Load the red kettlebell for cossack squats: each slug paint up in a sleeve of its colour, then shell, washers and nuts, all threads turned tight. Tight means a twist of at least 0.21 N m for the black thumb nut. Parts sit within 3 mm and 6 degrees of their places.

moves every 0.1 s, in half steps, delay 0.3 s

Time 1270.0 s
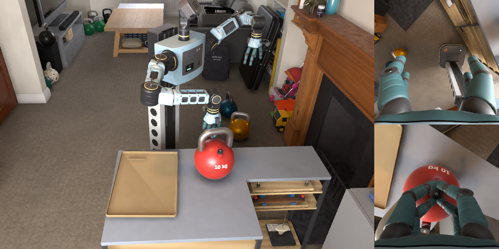C534 R538739583500600500588500548000t519495631i519506630m481506631r481494630e463675573 L605683697500600500440500420112t519566631i519434631m481434631r481566631e593643771

R498494500500464500500t500496499i500503499m500502499r500497499
R498494500500428500500t500491500i500508500m500508500r500492500
R498496500500396500500t499491501i500508501m500509501r500492501
R498498502500372500500t499493501i500508501m500508501
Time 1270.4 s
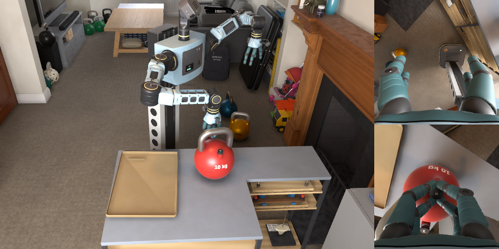C534 R538739583500600500584500554000t519494631i519507630m481506631r481493630e463675573 L605683697500600500440500420112t519566631i519434631m481434631r481566631e593643771

R498500502500362500500i500504501
R498500502500360500500t500499500i500501500m500502500
R498500500500358500500
R498500500500358500500e504494499
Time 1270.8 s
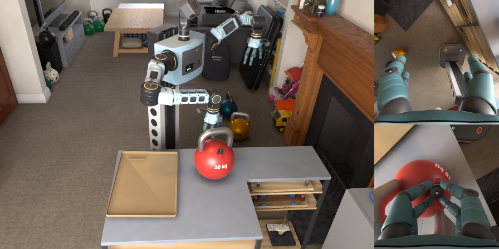C534 R538738583500600500546500589013t518485631i519515631m481514631r481486631e463675573 L605683697500600500440500420112t519566631i519434631m481434631r481566631e593643771

R498498500500358500500
R498498502500358500500
R498498502500358500500
R498500502500358500500
